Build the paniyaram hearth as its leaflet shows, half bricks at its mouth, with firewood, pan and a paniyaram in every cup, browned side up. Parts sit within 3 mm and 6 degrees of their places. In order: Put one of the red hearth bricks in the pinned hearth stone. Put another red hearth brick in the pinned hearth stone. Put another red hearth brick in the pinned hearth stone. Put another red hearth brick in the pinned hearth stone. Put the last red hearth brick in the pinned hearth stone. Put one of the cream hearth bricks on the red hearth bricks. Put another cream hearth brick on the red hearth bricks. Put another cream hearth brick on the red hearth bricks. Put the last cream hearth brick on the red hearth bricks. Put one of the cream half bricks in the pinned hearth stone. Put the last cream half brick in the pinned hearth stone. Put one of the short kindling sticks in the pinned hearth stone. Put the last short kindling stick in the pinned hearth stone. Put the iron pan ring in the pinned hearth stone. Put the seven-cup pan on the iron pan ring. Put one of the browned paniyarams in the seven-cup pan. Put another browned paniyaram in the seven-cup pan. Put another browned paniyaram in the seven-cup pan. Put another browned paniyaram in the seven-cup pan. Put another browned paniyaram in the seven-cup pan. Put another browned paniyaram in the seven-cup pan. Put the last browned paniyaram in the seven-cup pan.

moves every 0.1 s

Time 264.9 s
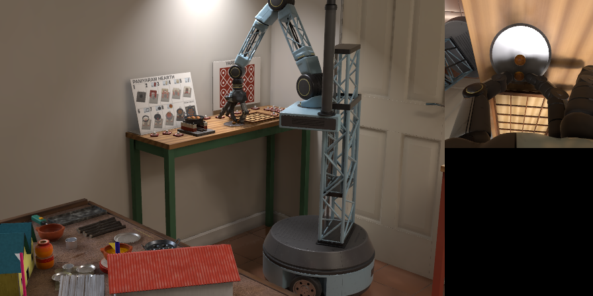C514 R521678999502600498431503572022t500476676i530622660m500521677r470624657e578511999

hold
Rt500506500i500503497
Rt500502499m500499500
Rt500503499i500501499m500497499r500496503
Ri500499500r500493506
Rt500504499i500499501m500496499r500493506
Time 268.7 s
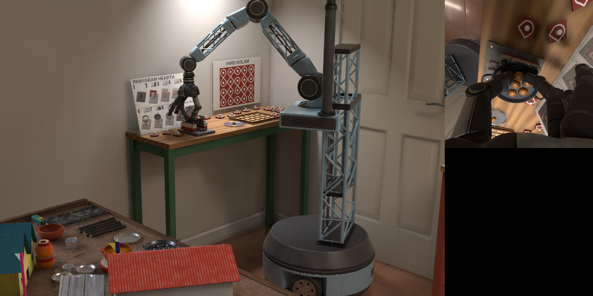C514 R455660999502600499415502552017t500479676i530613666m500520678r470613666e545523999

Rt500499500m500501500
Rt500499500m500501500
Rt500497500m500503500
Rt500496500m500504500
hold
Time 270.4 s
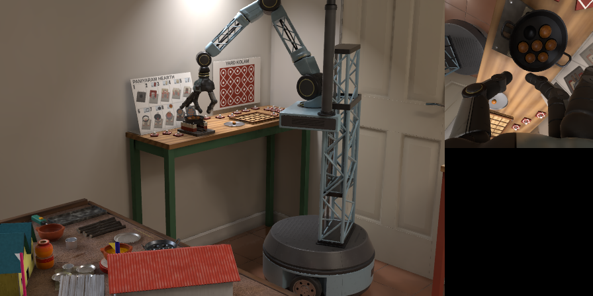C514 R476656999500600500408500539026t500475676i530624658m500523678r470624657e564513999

R548514537500491500500i500501499
R547514536500492500500i500502498
R547513536501492500500
R547513536501492501500r500502498
R546514535500492501500i500503497
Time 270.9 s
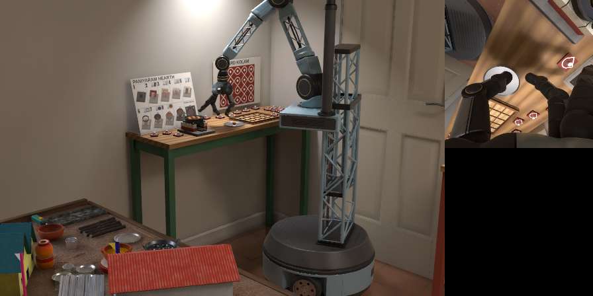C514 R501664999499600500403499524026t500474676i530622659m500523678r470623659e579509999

R543514533500493500500e522499515
R530515524500494500500
R518515513
R508510505501498499500
R502504501
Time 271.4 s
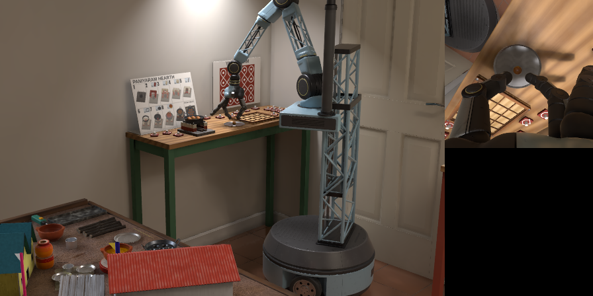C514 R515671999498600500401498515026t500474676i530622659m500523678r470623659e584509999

hold
hold
hold
R501507499
R502515498
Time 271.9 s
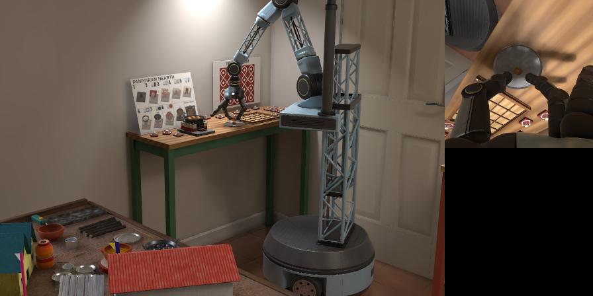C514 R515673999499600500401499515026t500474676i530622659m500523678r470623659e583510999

R502518498
R500515499t500501500i500502498m500498500r500502498
R501509500t500504500m500495500
R500504500m500495500
Rt500504501m500495500
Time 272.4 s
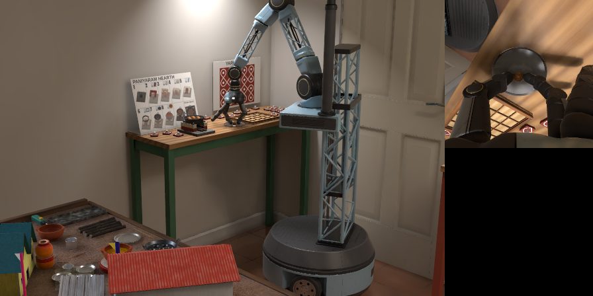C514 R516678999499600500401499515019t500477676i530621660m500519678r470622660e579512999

Rt500504500m500495500
Rt500499500m500499499
Rt500502499i500502498m500496498r500501499
Ri500499500r500499501
Ri500499501m500495499r500498501
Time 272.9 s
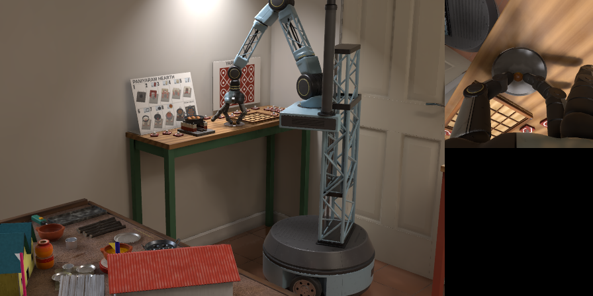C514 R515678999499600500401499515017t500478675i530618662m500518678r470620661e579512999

Ri500499501m500496499r500498501
Rr500498501
Rr500495504
R500499500
R500489500
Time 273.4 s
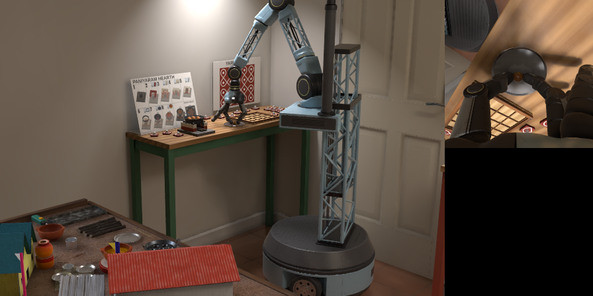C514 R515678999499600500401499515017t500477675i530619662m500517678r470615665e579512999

R499476499
R496464496
R490460492
R477466480500497500500
R465475469499495500500e495497490
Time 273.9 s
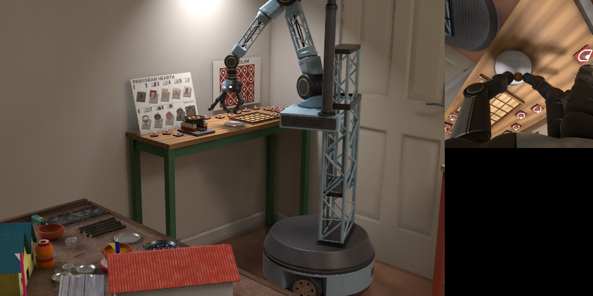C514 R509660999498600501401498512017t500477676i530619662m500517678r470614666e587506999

R457484463499494500500e484503497
R456489462499494500500e478506499
R456491460500494500500e474508498
R456490460500494500500
R456490461500494500500
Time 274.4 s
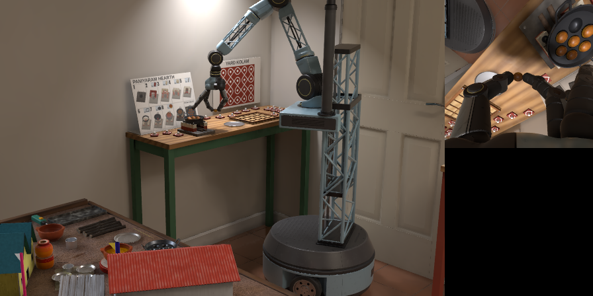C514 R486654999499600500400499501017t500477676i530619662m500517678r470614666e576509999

R456491461500494501500
R456491460500494501500
R457492461499494501500
R461500466499495500500e468517500
R468511472500496500500e468519501
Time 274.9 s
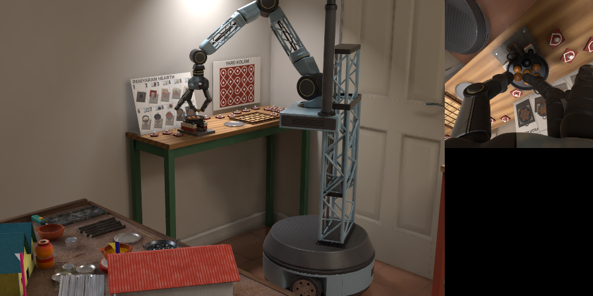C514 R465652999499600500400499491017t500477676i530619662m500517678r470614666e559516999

R481520483500497501500
R494522493
R501514501
R501505501
hold
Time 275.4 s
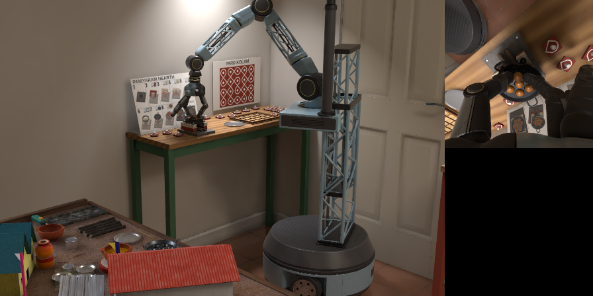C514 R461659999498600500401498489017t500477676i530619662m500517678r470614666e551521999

hold
hold
R500501500
Rm500498500r500499500
Rt500501500m500499500r500499500
Rt500499500m500501500r500501500
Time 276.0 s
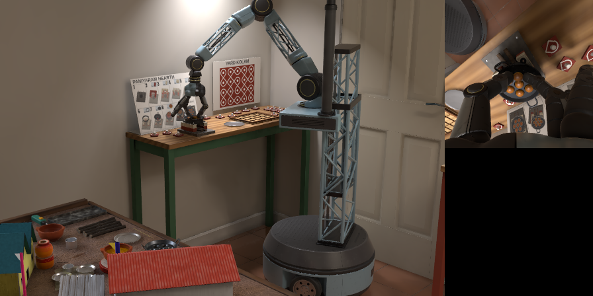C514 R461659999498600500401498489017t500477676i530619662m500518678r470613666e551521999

hold
Rt500498500m500501500
Rm500501500
Rt500497500m500502500
Rt500498500i500502499m500504500r500502498
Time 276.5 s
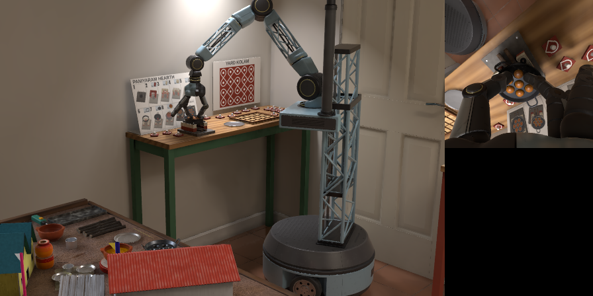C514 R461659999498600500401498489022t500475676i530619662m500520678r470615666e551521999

Rt500499500i500504497r500506495
Ri500505496r500508493
Ri500505496r500508494
Rm500501500
R500499500500501500500t500502500i500502498m500498500r500503497
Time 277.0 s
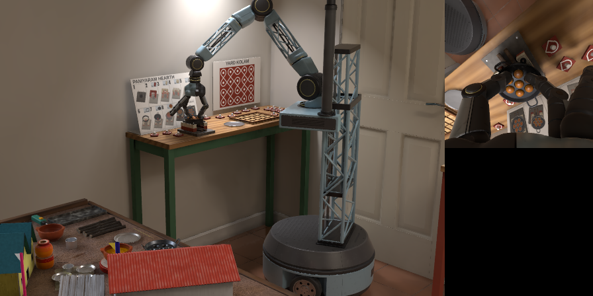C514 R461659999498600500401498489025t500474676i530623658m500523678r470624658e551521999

R499496500500504500500t500505500m500495500
R497494501500509499500
R495495503500517499500t500501500m500498500
R493498504500523499500t500502499i500497503m500496498r500502498
R493500503500522499500t500501500i500500499m500499500r500505496
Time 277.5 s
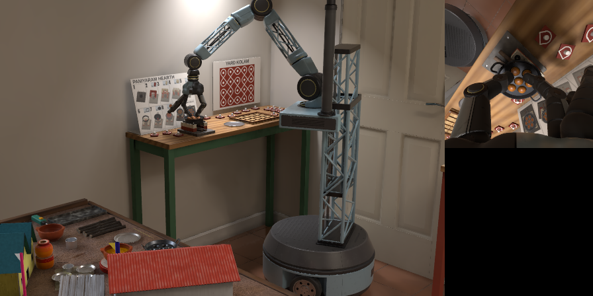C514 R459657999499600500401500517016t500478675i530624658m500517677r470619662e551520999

R494501502500517499500i500499501m500497499r500504496
R497503501500509500500t500502500i500498502m500497500r500502498
R499504500i500498501m500497499r500499500
R500504501i500504496m500502501r500503497
R500501501i500504496r500507494
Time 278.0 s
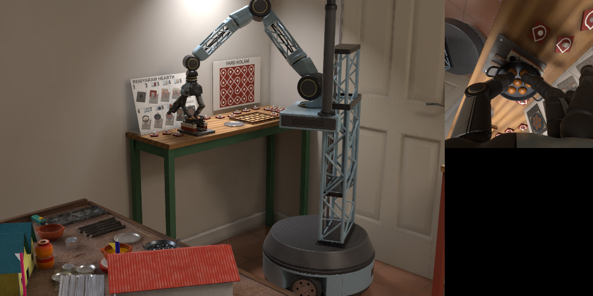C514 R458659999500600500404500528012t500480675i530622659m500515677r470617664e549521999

R501498501
R503496502m500503501
R511497509m500501500
R518499516
R514501513
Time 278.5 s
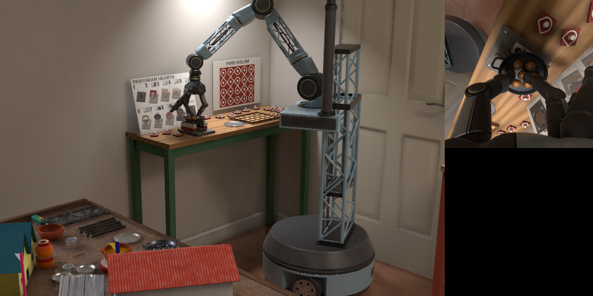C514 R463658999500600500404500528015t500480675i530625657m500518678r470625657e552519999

R505503505
R500504500
R500502500
R500498500e500501503
R497496501
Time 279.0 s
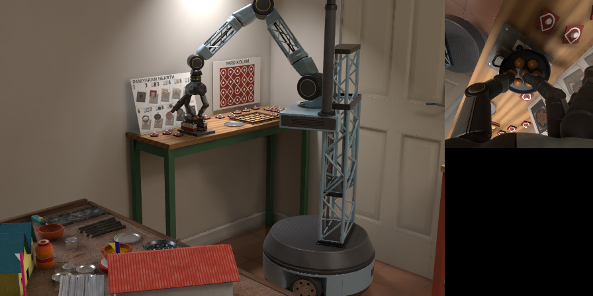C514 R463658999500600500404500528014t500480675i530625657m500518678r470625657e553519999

R486496505
R477499507
R482503505
R493505502
hold
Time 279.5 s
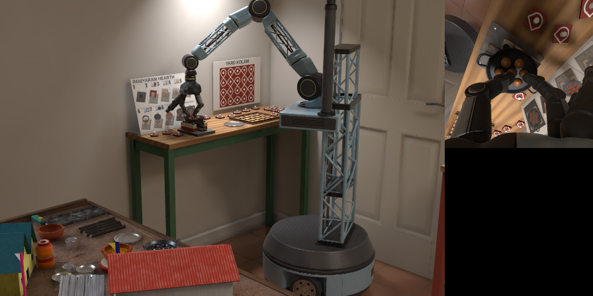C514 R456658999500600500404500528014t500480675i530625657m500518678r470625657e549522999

hold
R501498501
R503496502
R511497510
R518499516
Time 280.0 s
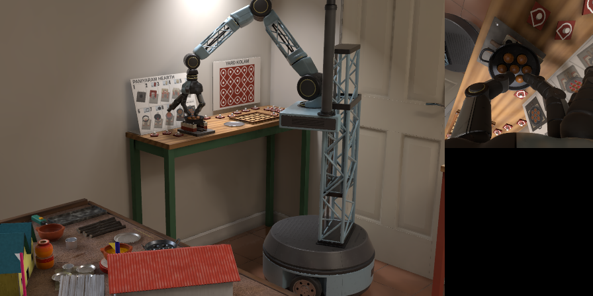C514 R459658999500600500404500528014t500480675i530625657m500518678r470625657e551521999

R514501513
R505504505
R500504500
hold
hold
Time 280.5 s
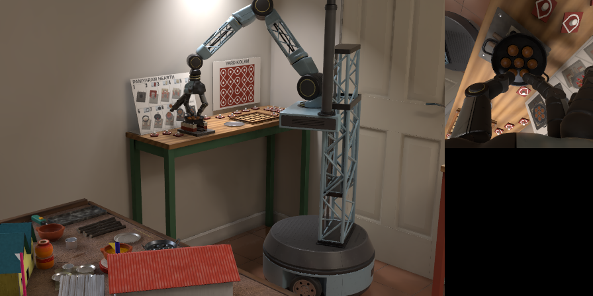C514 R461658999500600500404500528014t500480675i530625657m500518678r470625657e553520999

hold
R499489498t500497500m500503500
R499475495t500494500m500507500
R498461490t500491500m500510500e514488492
R496455486t500492500e515487490
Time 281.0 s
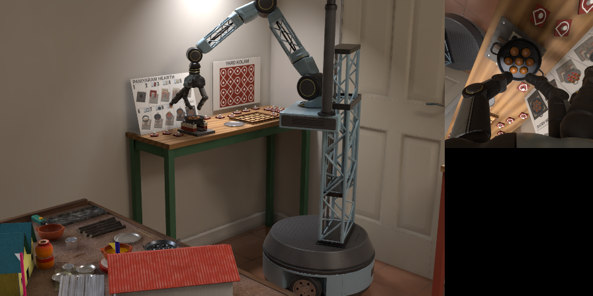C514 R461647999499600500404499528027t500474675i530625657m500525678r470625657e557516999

R496460487e512489490
R498471490e508493492
R499485495e504497496
hold
hold
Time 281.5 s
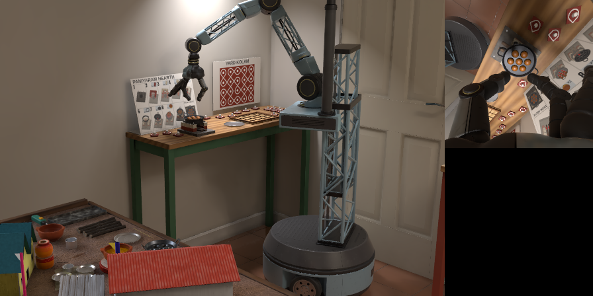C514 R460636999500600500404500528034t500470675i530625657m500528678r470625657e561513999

hold
hold
hold
hold
hold
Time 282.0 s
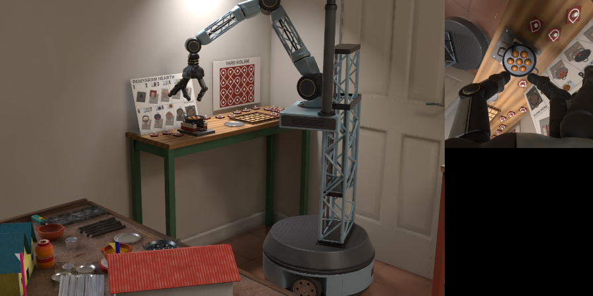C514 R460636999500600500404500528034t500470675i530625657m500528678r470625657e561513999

hold
hold
hold
hold
hold
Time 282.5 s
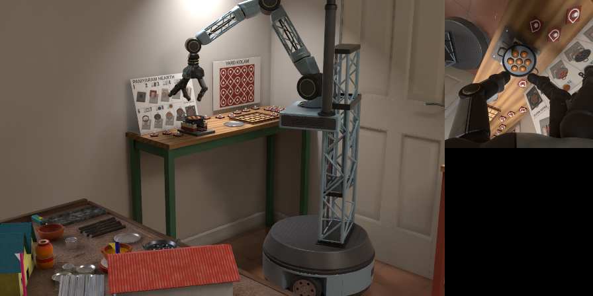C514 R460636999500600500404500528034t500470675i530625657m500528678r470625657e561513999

done
